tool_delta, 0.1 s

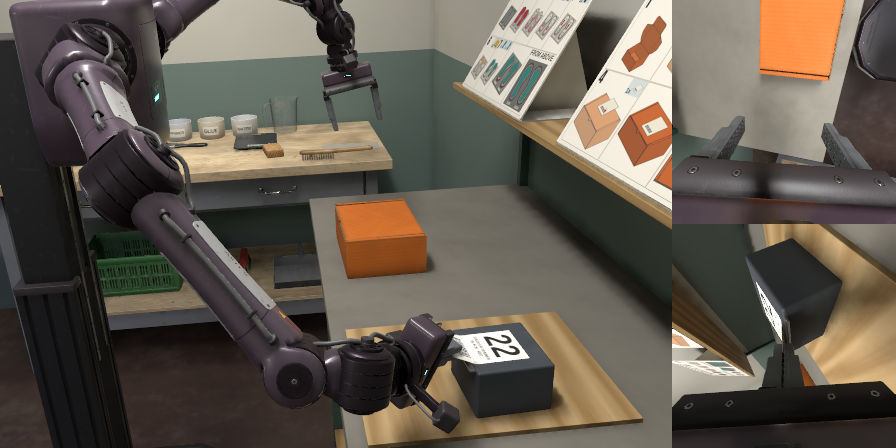R 136 500 772, 60 32 73, -42 91 -5, 0. L 33 325 1471, 19 98 2, -98 19 -9, 92. Base. Camera 1449, -2 37 93, 100 5 0

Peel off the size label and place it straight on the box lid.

R500500500500500500499 L500500500 B500500500
